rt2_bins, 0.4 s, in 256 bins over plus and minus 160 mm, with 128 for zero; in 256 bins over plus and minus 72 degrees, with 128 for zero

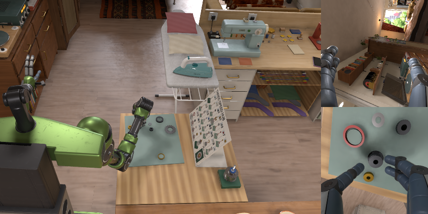R 602 -364 803, 0 0 -100, -83 -56 0, 38, tips 0 -28 145, 12 27 147, -12 27 146. L 643 221 1176, 95 0 32, 32 0 -95, 126, tips 0 75 145, 12 -74 147, -12 -74 147. Base. Camera -622 -440 2203, 70 -3 -71, 3 -100 7

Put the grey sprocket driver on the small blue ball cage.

0 127 129 122 128 128 128 179 128 128 128 128 128 128 128 128 128 128 128 128 128 128 128 0 128 128 128 128 128 128 128 128 128 128 128 128
